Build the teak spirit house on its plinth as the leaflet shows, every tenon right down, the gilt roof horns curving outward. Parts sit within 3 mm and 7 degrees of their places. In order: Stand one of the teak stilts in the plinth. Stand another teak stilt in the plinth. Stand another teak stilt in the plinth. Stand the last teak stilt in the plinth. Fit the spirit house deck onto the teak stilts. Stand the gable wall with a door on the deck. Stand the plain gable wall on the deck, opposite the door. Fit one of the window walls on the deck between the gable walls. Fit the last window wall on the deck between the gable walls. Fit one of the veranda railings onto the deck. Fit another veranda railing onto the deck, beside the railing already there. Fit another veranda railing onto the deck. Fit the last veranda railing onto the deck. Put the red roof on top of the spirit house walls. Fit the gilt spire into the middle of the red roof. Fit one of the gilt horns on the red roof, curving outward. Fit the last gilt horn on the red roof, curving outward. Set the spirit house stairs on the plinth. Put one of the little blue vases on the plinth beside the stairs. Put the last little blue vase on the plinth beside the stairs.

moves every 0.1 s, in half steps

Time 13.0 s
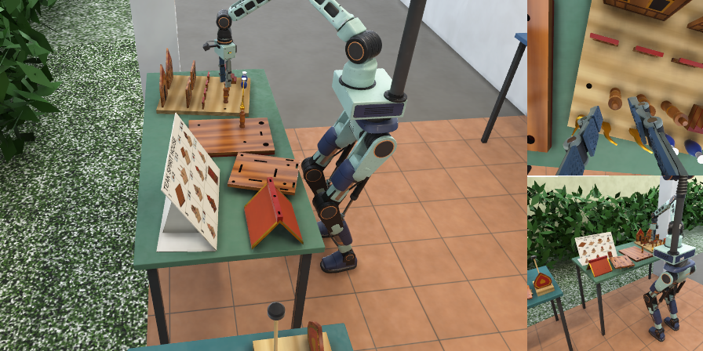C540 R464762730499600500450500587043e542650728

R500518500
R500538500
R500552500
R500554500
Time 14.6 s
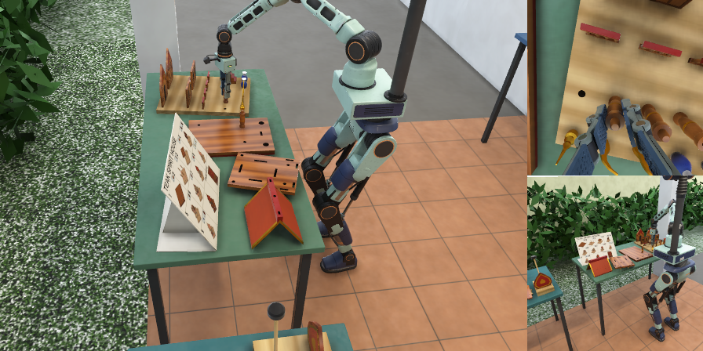C540 R464778730499600500450500587022e537659729

R500498500
R500488500
R498478499
R494472489
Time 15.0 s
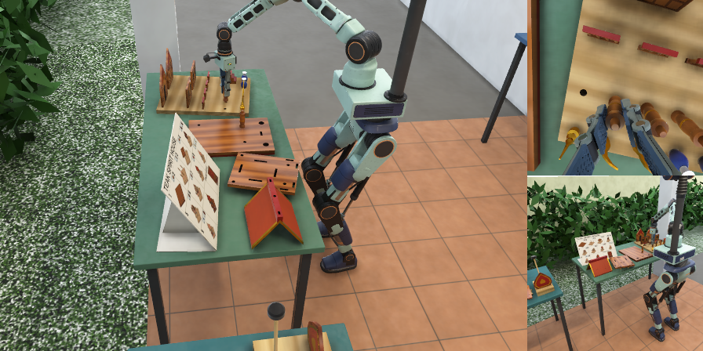C540 R464775730499600500450500587022e538657728

R486470474
R472474444500496500500e484494475
R459480416500494500500e472504462
R450488400500492500500e460512449
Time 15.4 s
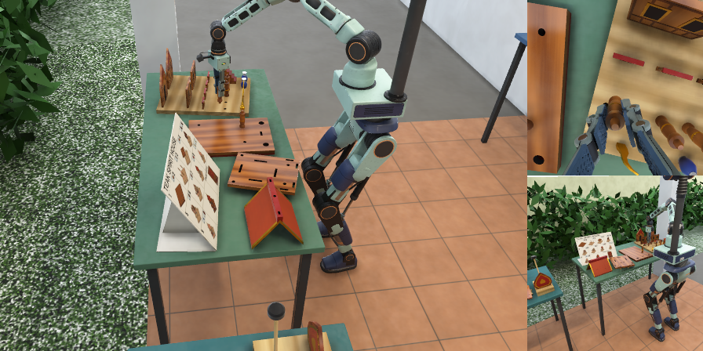C540 R458770719499600500448500586022e534656723

R447492394500492500500e457518443
R445494390500492500500e455526439
R446498391500490500500
R448504398499490502500
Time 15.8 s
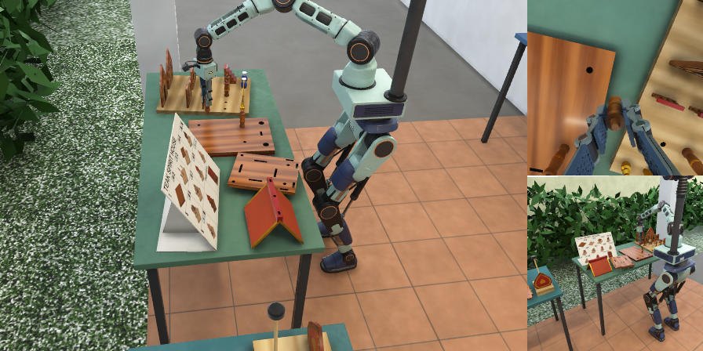C540 R445769692500600500442500581022e525662709

R455508409500494503500
R464512431500496503500
R477514453
R489510479
